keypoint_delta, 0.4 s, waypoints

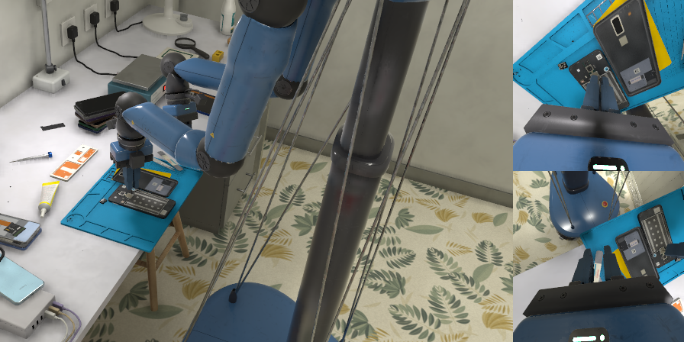R -80 915 1325, 22 88 -42, -52 -26 -81, 22. L -201 941 1179, 0 100 0, 86 0 52, 7. Base. Camera 989, 8 59 80, 99 -13 0

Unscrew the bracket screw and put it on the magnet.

R500500500 L500501500513501506486501493 B500500500
